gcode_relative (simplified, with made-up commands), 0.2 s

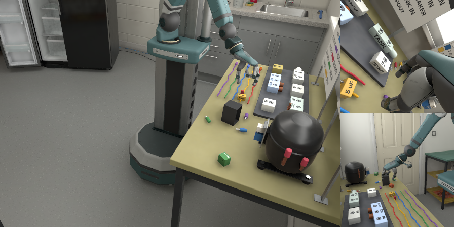R 282 483 118, 30 10 -95, 12 98 14, 35, tips 15 12 124, 15 82 125, 6 44 74. Base. Camera 1388 559 643, -77 -30 -57, -40 92 5

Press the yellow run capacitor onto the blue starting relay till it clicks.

G91 G1 X-31.3 Y-7.3 Z-14.8 A-4.2 B-5.0 C9.6 S35.7
